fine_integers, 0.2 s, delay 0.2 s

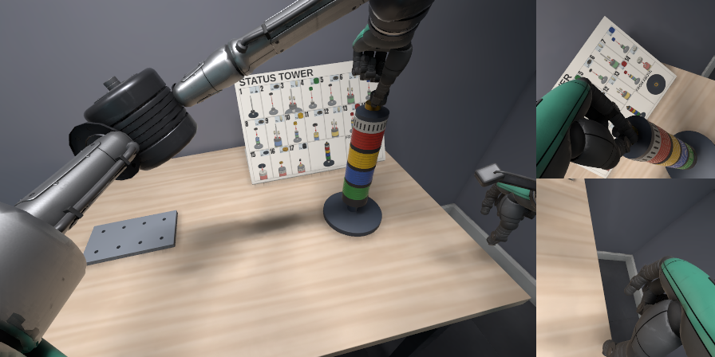R 596 -200 849, 0 0 -100, 100 1 0, 40, tips 15 9 124, 15 84 125, 6 44 74, -10 40 66, -21 39 60. L 602 44 1067, 1 1 -100, -99 -17 -1, 0, tips 8 -44 121, 19 -43 121, 6 -45 63, -10 -43 56, -22 -41 51. Base. Head 25 33. Camera 153 36 1264, 66 35 -66, 41 -91 -7
59550,-20002,84942,-22127,-22295,-73,3991,1476,895,12398,1486,8396,12495,618,4377,7417,-985,4024,6608,-2145,3936,5967,60188,4427,106660,-23968,20155,-56,0,847,-4423,12137,1867,-4326,12065,637,-4491,6263,-1015,-4311,5635,-2188,-4129,5124,0,0,0,4300,5719

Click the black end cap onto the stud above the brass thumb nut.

59701,-19937,84880,-22123,-22291,-48,3985,1424,831,12395,1481,8402,12491,620,4378,7428,-993,4097,6547,-2114,3953,5889,60425,4742,106397,-24034,20126,6,0,1581,-4582,12031,1753,-4827,12164,637,-4491,6663,-1015,-4161,5985,-2138,-4029,5424,5,-7,-1,4294,5718
